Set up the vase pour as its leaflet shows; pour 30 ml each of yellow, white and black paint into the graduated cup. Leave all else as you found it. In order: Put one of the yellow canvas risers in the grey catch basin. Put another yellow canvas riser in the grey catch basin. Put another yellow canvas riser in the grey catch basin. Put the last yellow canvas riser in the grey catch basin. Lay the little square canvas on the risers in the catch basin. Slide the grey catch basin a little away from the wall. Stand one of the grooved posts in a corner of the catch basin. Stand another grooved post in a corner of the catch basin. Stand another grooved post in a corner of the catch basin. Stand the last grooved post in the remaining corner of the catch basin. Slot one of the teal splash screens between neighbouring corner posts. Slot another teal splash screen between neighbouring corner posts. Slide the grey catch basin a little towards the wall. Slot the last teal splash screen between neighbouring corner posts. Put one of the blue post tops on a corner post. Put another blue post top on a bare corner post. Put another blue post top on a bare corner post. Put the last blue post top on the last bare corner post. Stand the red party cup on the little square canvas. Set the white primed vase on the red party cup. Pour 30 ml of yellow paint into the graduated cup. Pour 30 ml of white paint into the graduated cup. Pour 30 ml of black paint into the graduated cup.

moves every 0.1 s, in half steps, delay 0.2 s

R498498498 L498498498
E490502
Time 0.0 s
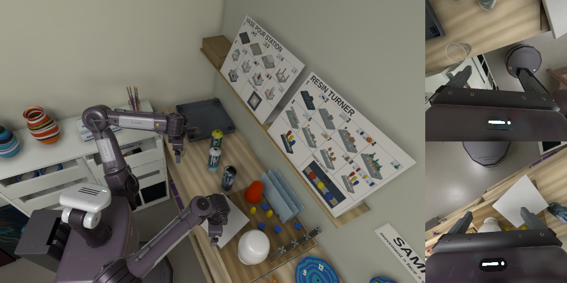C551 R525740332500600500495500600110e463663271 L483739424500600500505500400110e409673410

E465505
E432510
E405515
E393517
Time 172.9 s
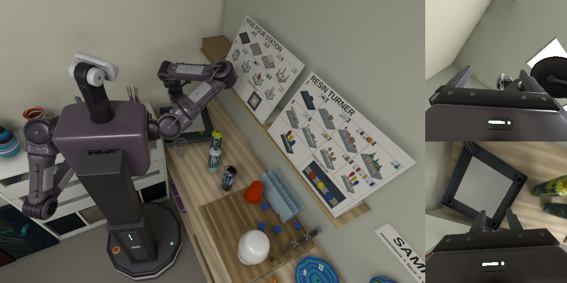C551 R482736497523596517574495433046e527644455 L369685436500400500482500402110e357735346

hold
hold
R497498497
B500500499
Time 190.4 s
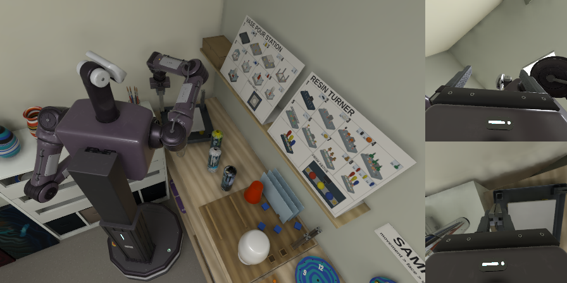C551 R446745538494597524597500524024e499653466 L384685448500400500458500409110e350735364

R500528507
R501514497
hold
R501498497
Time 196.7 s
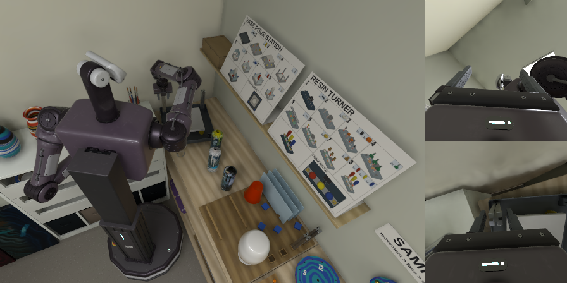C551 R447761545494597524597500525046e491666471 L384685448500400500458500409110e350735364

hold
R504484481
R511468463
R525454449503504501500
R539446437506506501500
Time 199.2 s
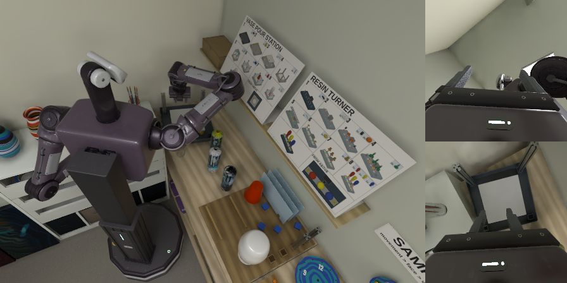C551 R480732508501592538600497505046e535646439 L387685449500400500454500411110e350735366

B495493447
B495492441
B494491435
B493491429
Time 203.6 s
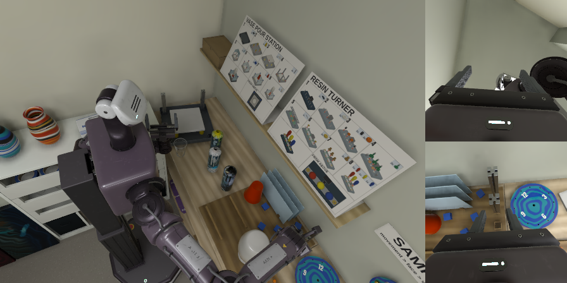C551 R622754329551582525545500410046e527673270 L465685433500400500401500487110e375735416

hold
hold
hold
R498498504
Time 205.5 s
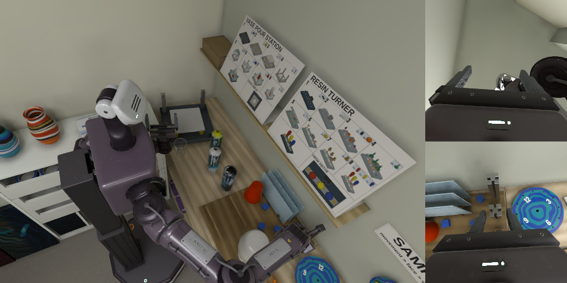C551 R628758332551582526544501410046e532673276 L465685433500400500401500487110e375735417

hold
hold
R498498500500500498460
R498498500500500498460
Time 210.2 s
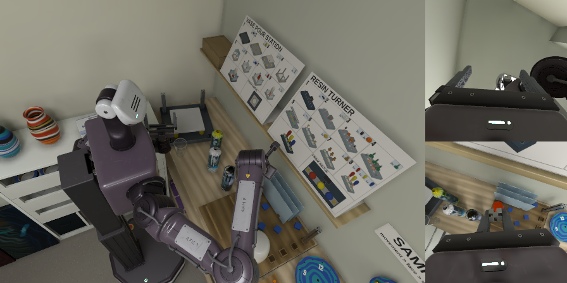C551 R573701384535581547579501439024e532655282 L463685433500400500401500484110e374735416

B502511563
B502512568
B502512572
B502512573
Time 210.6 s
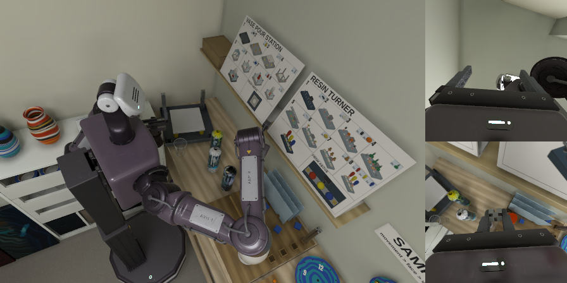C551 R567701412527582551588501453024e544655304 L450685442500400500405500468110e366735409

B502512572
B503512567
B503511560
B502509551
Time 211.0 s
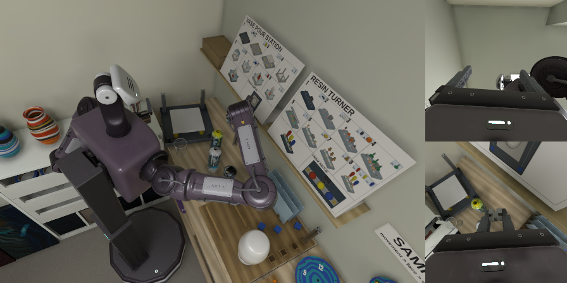C551 R552701445515582556597501474024e553655335 L431685449500400500415500448110e356735399

B501507540
B501504528
B500502514
hold
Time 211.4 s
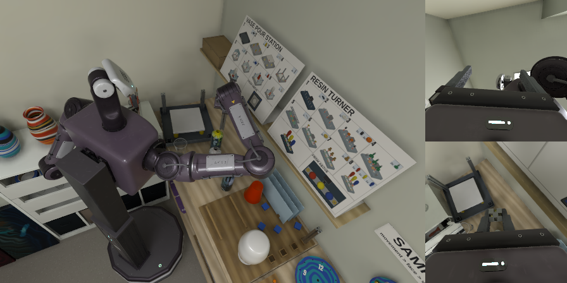C551 R536701468506582557599500490024e555655359 L416685452500400500424500435110e350735390

hold
hold
hold
hold
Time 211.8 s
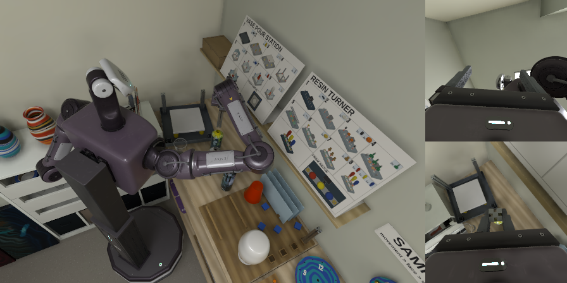C551 R533701470504582558600501492024e555655362 L414685451500400500426500433110e349735388

hold
hold
hold
R492502516500494500500
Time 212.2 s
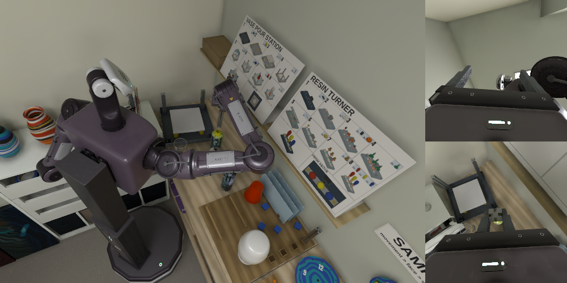C551 R533701470504582558600501492024e555655362 L414685452500400500426500433110e350735388

R487512539500488500500
R484538556500482500500
R482562562501480498500
R481580559501480498500
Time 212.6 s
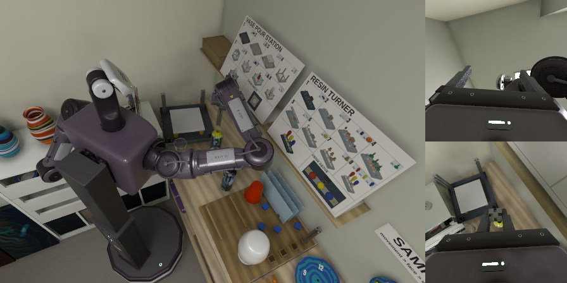C551 R532703476500582558600501499024e555655366 L414685451500400500426500433110e350735388

R482588555501480498500
R483594549503482499500e497524553
R484596544502484501500
R488594537500488500500
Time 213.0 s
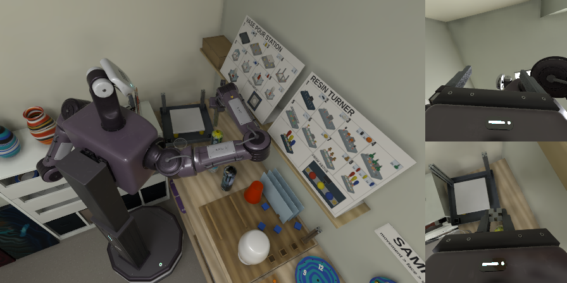C551 R528722490492582557599500514024e556659377 L414685452500400500426500433110e350735388

R490590531500490500500
R492578521501492498500
R494562513501494498500
R497544505
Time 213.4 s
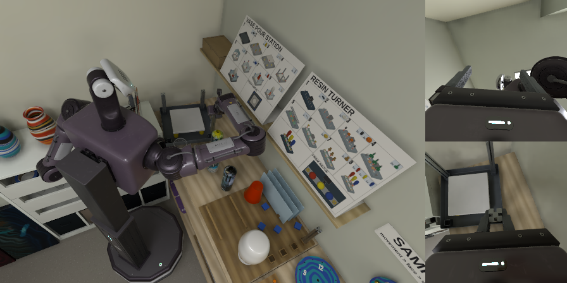C551 R526743498487582556597500523024e555665388 L414685452500400500426500433110e349735388

R497530498
R498514496
hold
hold
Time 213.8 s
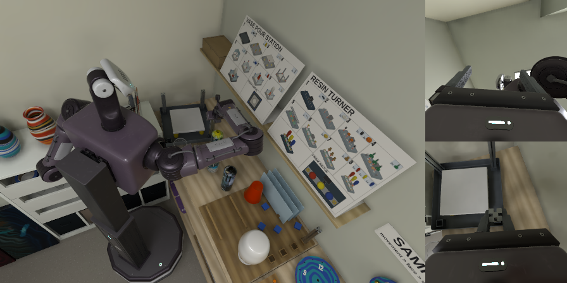C551 R526752499486582556597500525024e554670392 L414685451500400500426500433110e349735388

hold
hold
hold
R499498497
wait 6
R498498496502500501500
R499502494501502503500
R499508494501502503500
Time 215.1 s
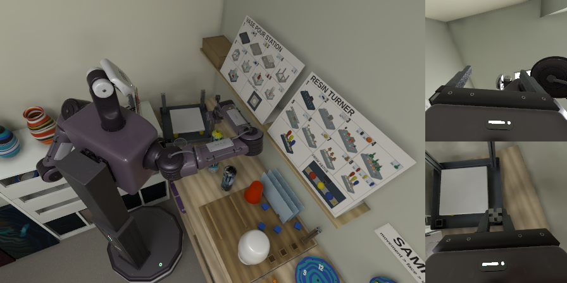C551 R526753499486582556597500525024e554671392 L414685452500400500426500433110e349735388

R498510496
R497510498
R498508499
R498508499
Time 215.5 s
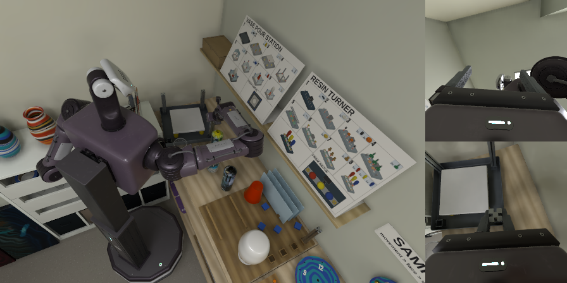C551 R526754498485581556597501524024e555672391 L414685451500400500426500433110e349735388

R498512499
R498514499e497500508
R499516497
R498516499
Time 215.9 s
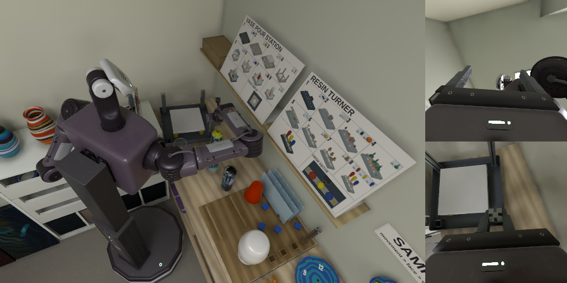C551 R526756498485581557597501524024e555673391 L414685451500400500426500433110e349735388

R498520499
R498520499
R498520496
R498518496
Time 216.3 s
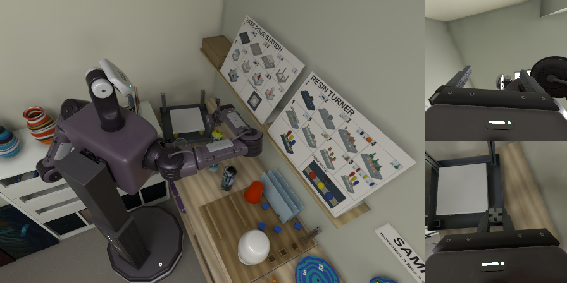C551 R526758499485581557597501524024e554673392 L414685451500400500426500433110e350735388

R499518497
R499520497
R499524497
R499528497
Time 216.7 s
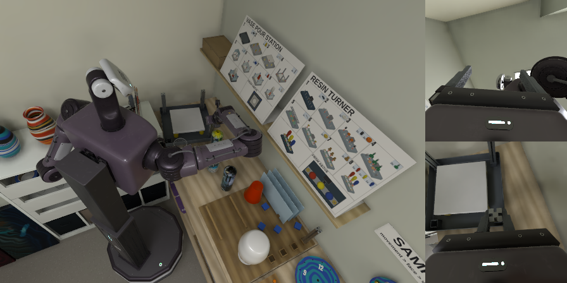C551 R526760499485581557597501524024e554674392 L414685451500400500426500433110e350735388

hold
R501500498497500501500
hold
hold
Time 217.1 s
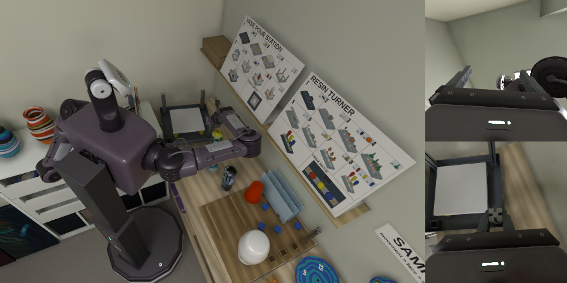C551 R525760499485580558597500524024e554674393 L414685451500400500426500433110e350735388

R499500494
hold
hold
R499500494498500499522
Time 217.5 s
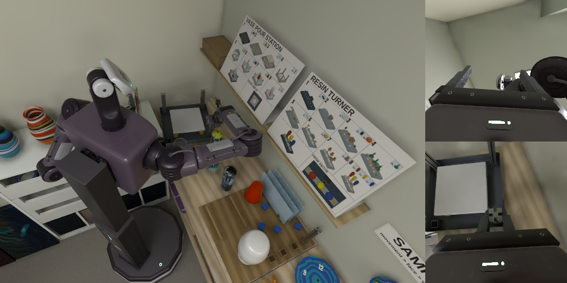C551 R526760499485581557597501524024e554674392 L414685452500400500426500433110e349735388

hold
hold
hold
hold
R498498499498500499500
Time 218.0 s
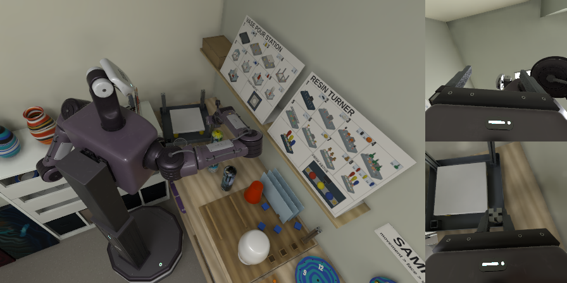C551 R526760499485580558597501524024e555674392 L414685452500400500426500433110e349735388

hold
hold
hold
hold
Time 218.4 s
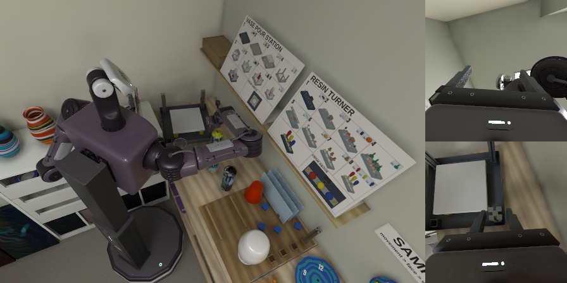C551 R526760498485581557597501524046e554674392 L414685451500400500426500433110e349735388

R502486478
R508472458
R515454439503508499500
R519438429504516498500
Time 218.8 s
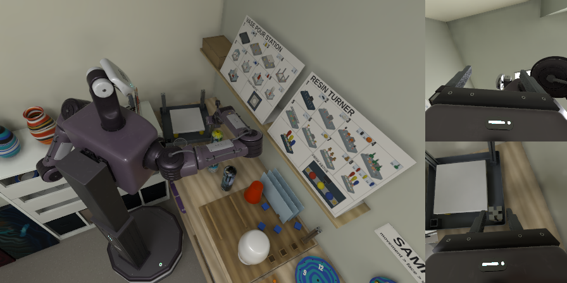C551 R526759497485581557597501524046e555674390 L414685452500400500426500433110e349735388

R523424422507524497500
R525418423509530496500
R522422431509530496500
R519434444508524495500
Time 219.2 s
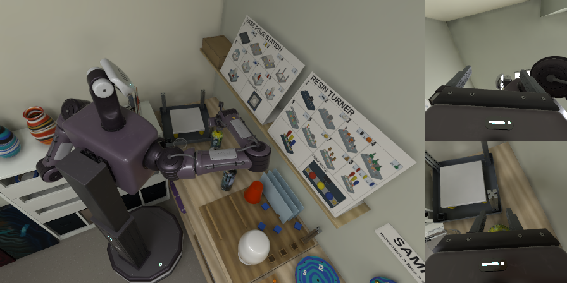C551 R531746482493579561599499513046e558670371 L414685451500400500426500433110e349735388

R513454461505518496500
R508470477503512499500
R503484488
R499494494500502500500
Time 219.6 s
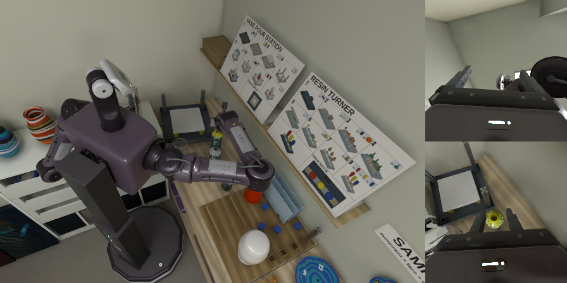C551 R535732469507575566600496494046e558671355 L414685451500400500426500433110e350735388

hold
hold
hold
hold
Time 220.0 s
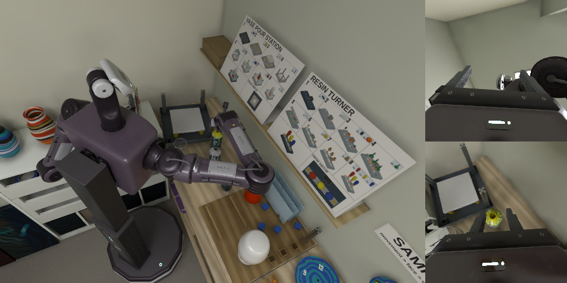C551 R536730468509575566600496491046e557671353 L414685451500400500426500433110e350735388

R496500500
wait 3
B500499497
B499498488
B499496475
R499498497 B498494461
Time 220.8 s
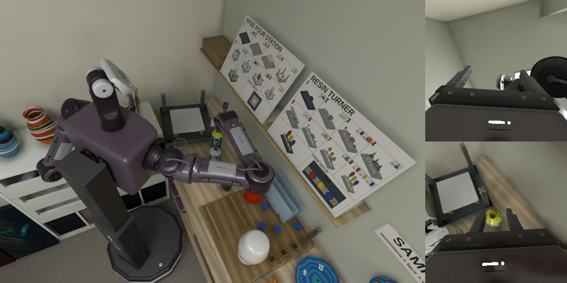C551 R536731467509575566599496491046e557671353 L415685452500400500425500434110e350735388

B497492450
B497491441
B497490434
B496489429
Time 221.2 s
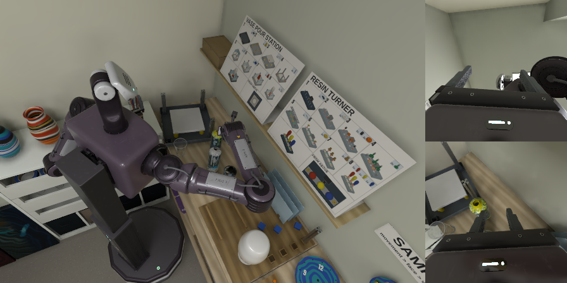C551 R549731450518575564597496478046e555671337 L426685450500400500417500444110e353735395

B496488427
B496488428
B496489431
B496490436
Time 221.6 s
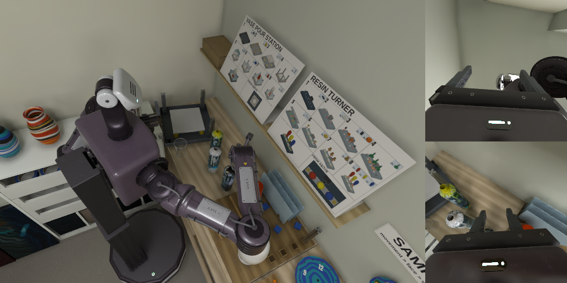C551 R565731417531575558590496457046e547671306 L445685444500400500407500463110e361735406

B497491443
B497493453
B498495465
B499497478
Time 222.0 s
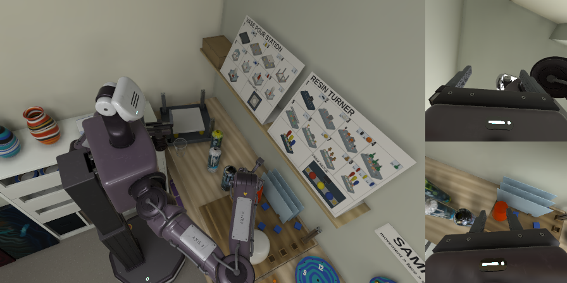C551 R572731386542575552580496441046e533671280 L460685435500400500402500482110e371735414

B500498490
hold
hold
hold
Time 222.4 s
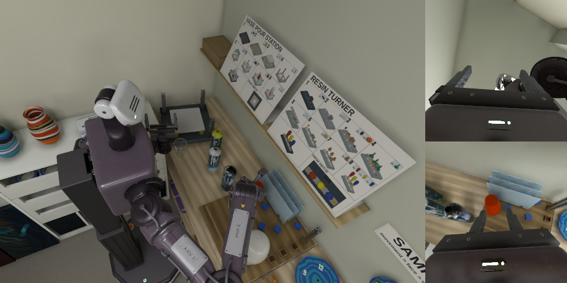C551 R573731377545575549577496436046e526671271 L464685433500400500401500487110e375735417

hold
R513504487502504498500
R533512475502508498500
R556522458504512496500
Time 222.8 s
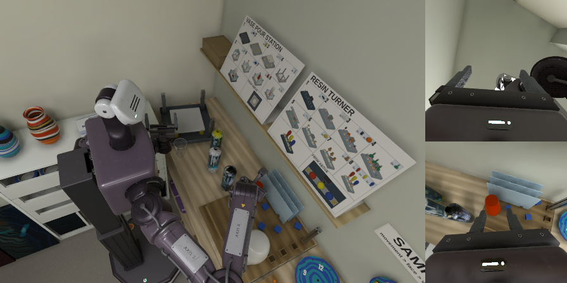C551 R574731377545575549577496436046e526671271 L464685433500400500401500487110e375735417

R574528445506516494500
R584530439508518492500
R585532436508518492500
R585532434508518492500
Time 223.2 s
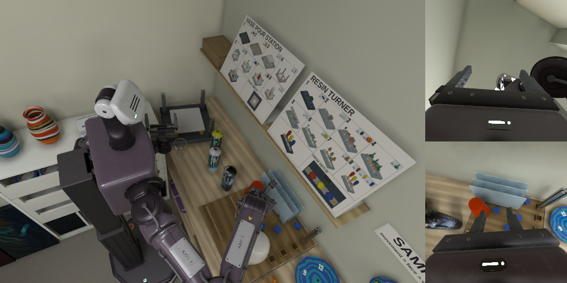C551 R588736367552571547569496428046e523674267 L464685433500400500401500487110e375735417

R585532436508518492500
R587530436508518492500
R585530436508518492500
R583530436508518492500e521502515
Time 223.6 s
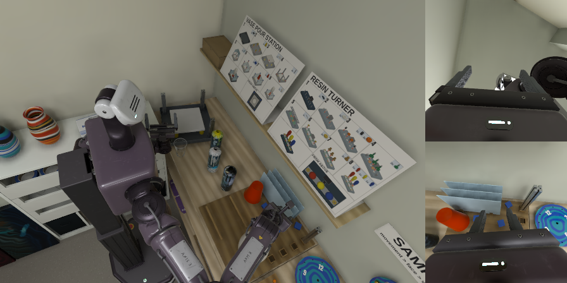C551 R608744352562565543559497419046e520678264 L464685433500400500401500487110e375735417

R582530441508518494500e525500521
R574524455508514494500e529504525
R559522470506510494500e529504527
R542514490e525504527
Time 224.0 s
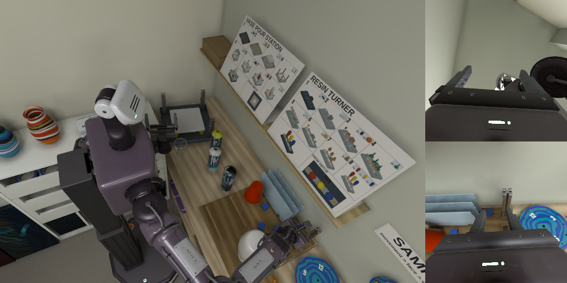C551 R627751338571560537547499412046e524678267 L464685433500400500401500487110e375735417

R526506507502502498500
R510502508
hold
hold
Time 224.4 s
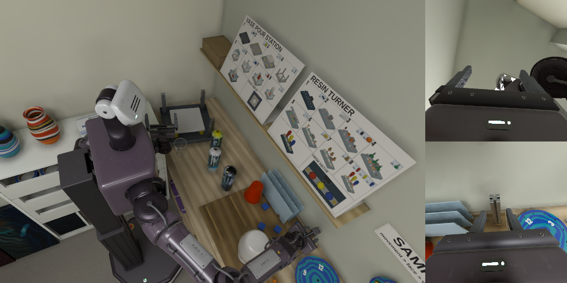C551 R636755336573557537544500410046e529679273 L464685433500400500401500487110e375735417

hold
R498498502
hold
hold
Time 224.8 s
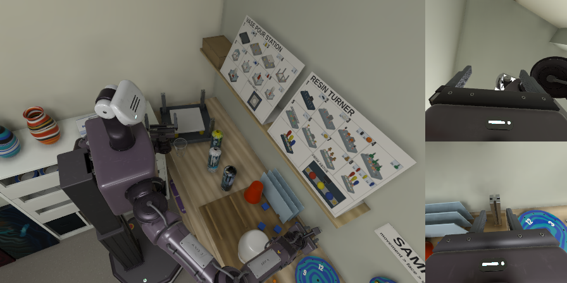C551 R636755336573557536544500410046e529680273 L464685433500400500401500487110e375735417

hold
hold
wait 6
R508500506498502500500
R521504513
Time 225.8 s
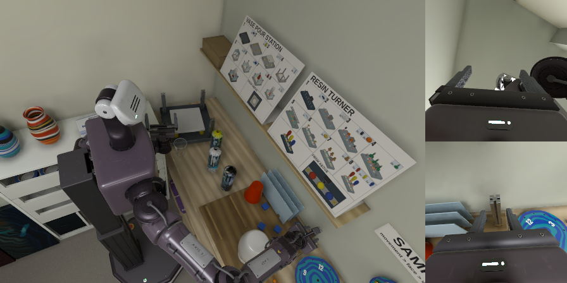C551 R637755336573557536544500410046e529680273 L464685433500400500401500487110e375735417

R529508517
R529510517
R523508513
R514504509
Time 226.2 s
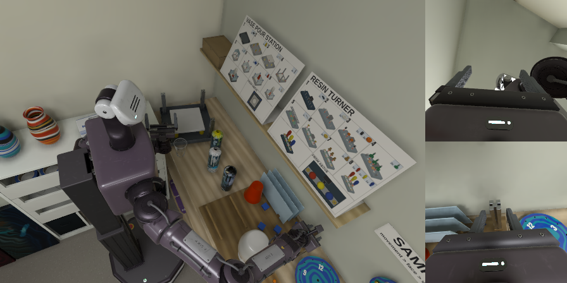C551 R642757339574558535543500410046e533680278 L464685433500400500401500487110e375735417

R504500504
hold
hold
R498498502500500500460
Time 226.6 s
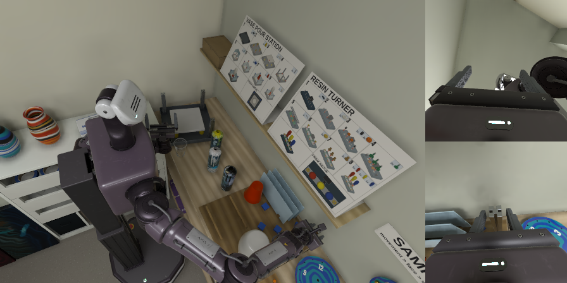C551 R645758341574558535543500410046e536681282 L464685433500400500401500487110e375735417

R498498502500500500460
R498498502500500500460
hold
R496496500
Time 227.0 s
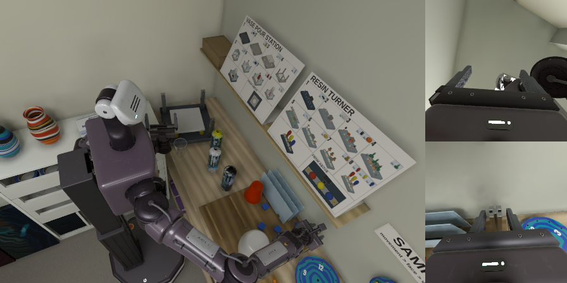C551 R645758341574558535543500410046e536681282 L464685433500400500401500487110e375735417

R496496500500500500467
hold
hold
hold
hold
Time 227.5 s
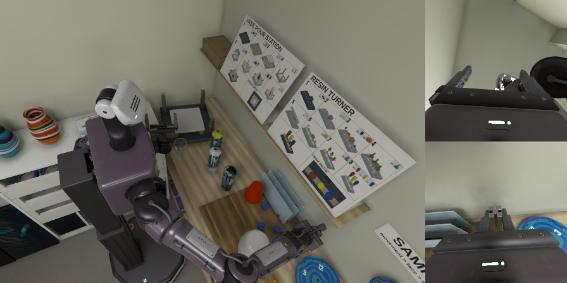C551 R645758341573558535543500410024e536681282 L464685433500400500401500487110e375735417

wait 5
R498494500
hold
hold
hold
R496484500
R496470500
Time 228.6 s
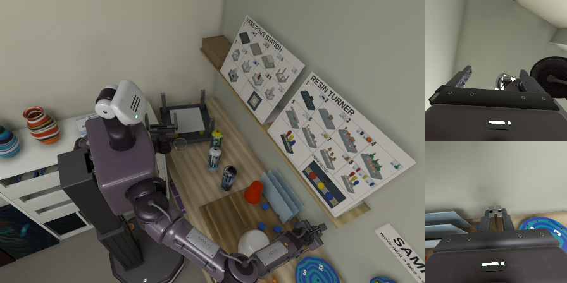C551 R645758340573558535543500410024e536681282 L464685433500400500401500487110e375735417

R496462502
R496462502
R498464502
R494472502
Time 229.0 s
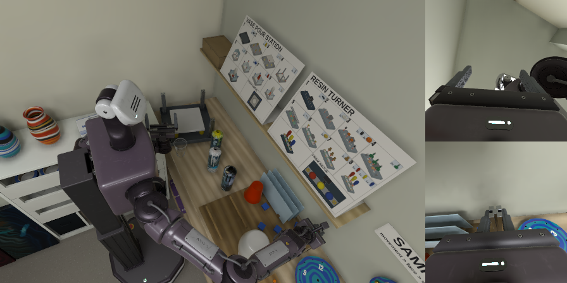C551 R645752341574558535543500410024e535680280 L464685433500400500401500487110e375735417

R474474507500496498500
R452472512500494498500
R425462519500490500500
R401452526500486500500
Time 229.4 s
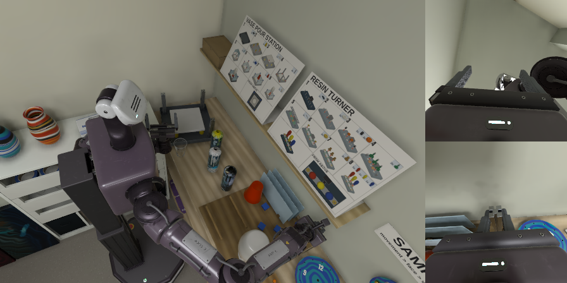C551 R642746342573557537545500411024e533678277 L465685433500400500401500487110e375735417

R393444534500486498500
R396444544500488498500
R402444554500490500500
R406444562500490500500
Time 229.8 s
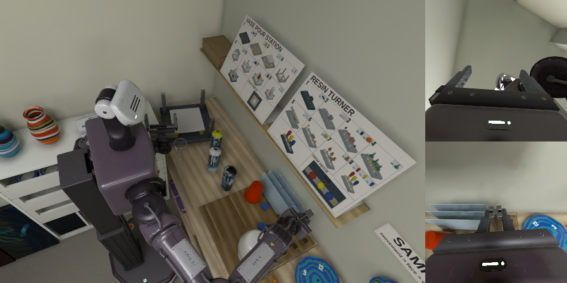C551 R621736348570557543553499415024e522677266 L464685432500400500401500487110e375735417

R409442568500490498500
R411442570500492498500
R413442572500492498500e517480513
R415442578500492498500e531470525
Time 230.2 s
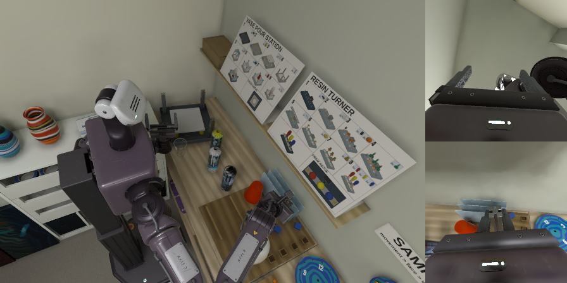C551 R601723361567556548559498419024e517677262 L464685433500400500401500487110e375735417

R419444581500492498500
R421448583498490500500
R428448589500486502500
R434450591500484504500e547448564
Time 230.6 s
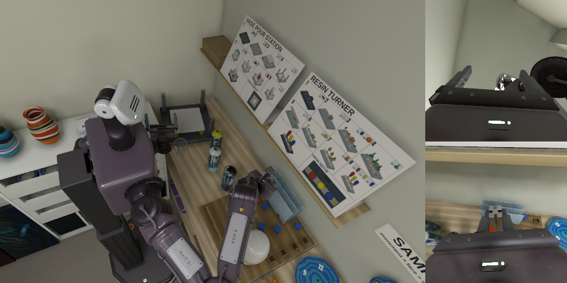C551 R583712378565556552564497423024e522671267 L464685433500400500401500487110e375735417

R441460584500482504500e539452564
R453466574500484502500e528460555
R466474553500488502500
R477482533500492502500
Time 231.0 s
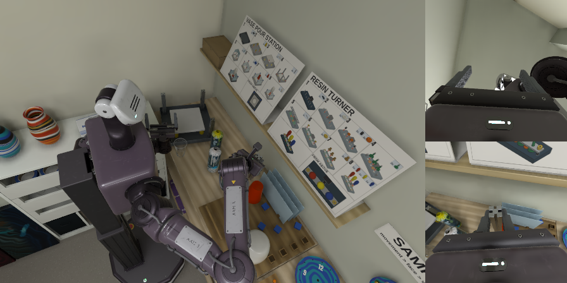C551 R570702397557558559573499431024e532661280 L464685433500400500401500487110e375735417

R489490514
hold
hold
hold
